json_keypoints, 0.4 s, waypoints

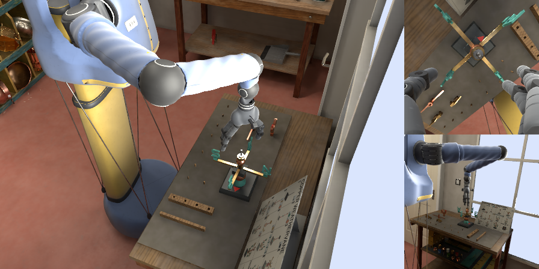R 672 -218 275, -3 -3 -100, -80 -60 4, 128, tips 0 -71 177, 15 90 178, -15 69 178. Base. Camera 886 -1279 1413, -24 66 -72, 95 32 -3
{"arm": {"points": [675.1, -215.4, 395.2, 730.9, -173.7, 272.5, 612.7, -263.3, 278.0], "thumb": [0.0, -71.4, 176.6], "index": [15.2, 90.0, 178.1], "middle": [-15.2, 69.1, 178.1]}, "base": [0.0, 0.0, 0.000]}

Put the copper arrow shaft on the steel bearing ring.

{"arm": {"points": [677.6, -123.6, 360.8, 732.8, -97.5, 237.7, 611.8, -154.5, 244.1], "thumb": [0.0, -64.8, 176.8], "index": [15.2, 90.9, 177.6], "middle": [-15.2, 49.8, 178.1]}, "base": [0.1, -0.1, -0.001]}
